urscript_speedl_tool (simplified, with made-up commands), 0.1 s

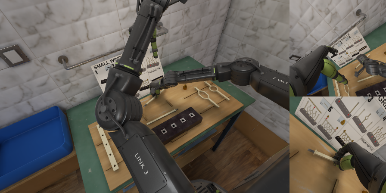R 1 678 608, -3 100 0, -61 -2 79, 5, tips 13 35 125, 24 53 126, 6 56 124, -10 43 56, -22 42 51. L -19 299 516, 0 100 0, 49 0 -87, 96, tips 15 12 123, 24 -105 124, 6 -106 125, -10 -40 67, -21 -39 60. Base. Camera 731, -7 74 66, 100 10 0

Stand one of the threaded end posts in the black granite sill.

right: speedl(in_tool([-0.015, -0.037, -0.050, 0.00, 0.20, 0.00]), a=5)
right: rq_move(255)
right: set_thumb([0.014, -0.005, 0.004])
right: set_index([-0.007, -0.009, 0.001])
right: set_middle([0.004, -0.010, -0.009])
right: set_ring([0.000, 0.000, 0.000])
right: set_little([0.000, 0.000, 0.000])
left: speedl(in_tool([0.000, 0.000, 0.000, 0.00, 0.00, 0.00]), a=5)
left: rq_move(0)
left: set_thumb([0.000, 0.000, 0.000])
left: set_index([0.000, 0.000, 0.000])
left: set_middle([0.000, 0.000, 0.000])
left: set_ring([0.000, 0.000, 0.000])
left: set_little([0.000, 0.000, 0.000])
set_base([0.000, 0.000, 0.00])
